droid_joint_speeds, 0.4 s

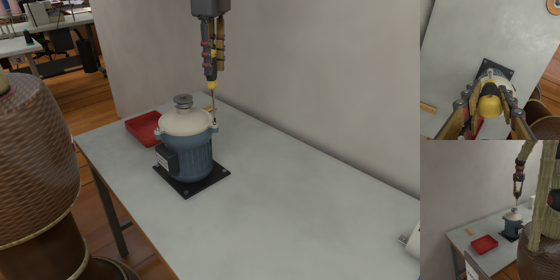R joints 15 13 31 89 0 47 35, 580 -149 371, 0 0 -100, -77 -63 0, 31. Torso joints 377. Base. Camera 278 -806 623, 33 76 -55, 90 -43 -5

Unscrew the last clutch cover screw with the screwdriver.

[0.00, -0.01, 0.01, 0.01, -0.01, -0.02, -2.15, 1.00, 0.000, 0.000, 0.000, 0.000]
